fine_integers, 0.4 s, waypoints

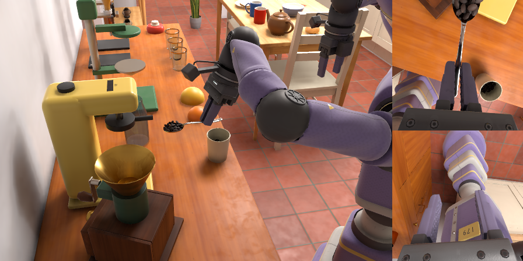R 242 -101 259, 0 0 -100, -50 -87 0, 41. L 399 234 234, 22 37 -90, 86 -51 0, 7. Camera 55 779 665, 46 -67 -59, -82 -57 0
24189,-10084,25908,-30344,8099,42,4100,39924,23382,23363,-24968,-14224,-5621,685

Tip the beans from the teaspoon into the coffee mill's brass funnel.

24174,-10009,25916,-30355,8097,18,4100,38943,32831,25635,-25830,-12913,-5867,14
